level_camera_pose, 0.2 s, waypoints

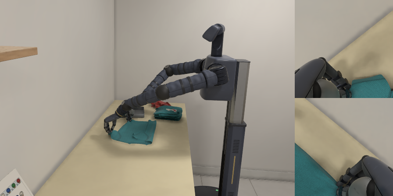R -124 704 2087, -6 100 0, -99 -6 11, 0, tips 15 41 125, 21 54 126, 2 49 126, -13 47 121, -27 49 109. L -233 687 1793, -6 100 0, 99 6 -11, 0, tips 15 -39 125, 21 -52 126, 6 -49 126, -12 -47 122, -28 -49 109. Base. Camera 726, 1 24 97, 100 -3 0
R469676772494600500401494511000t500500500i500500500m500500500r500500500l500500500 L442672698494600500599506489000t500500500i500500500m500500500r500500500l500500500 B500500500

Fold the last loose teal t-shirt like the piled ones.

R470675772490600501401490511001t503534483i498481491m503491495l499501500 L444667698490600501599510489000t504467484i499519492m499511494r500499500l500499500
